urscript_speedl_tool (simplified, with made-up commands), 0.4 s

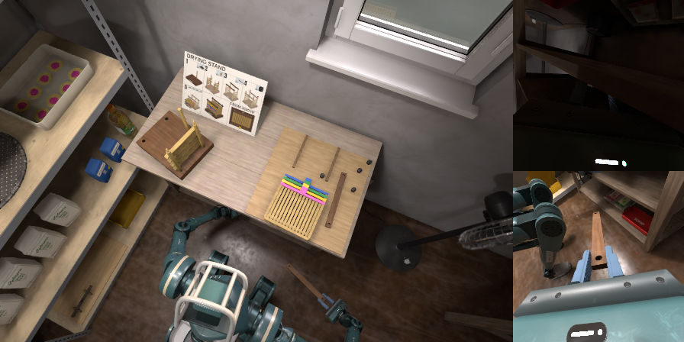R 349 1700 -73, -60 54 59, 75 10 66, 26. L -52 1834 468, 91 25 32, -33 0 94, 36. Base. Camera 1850, 0 93 36, 100 0 0

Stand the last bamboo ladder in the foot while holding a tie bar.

right: speedl(in_tool([0.000, 0.000, 0.000, 0.00, 0.00, 0.00]), a=5)
right: rq_move(255)
left: speedl(in_tool([0.000, 0.000, 0.013, 0.00, 0.01, 0.00]), a=5)
left: rq_move(173)
set_base([0.000, 0.000, 0.000])
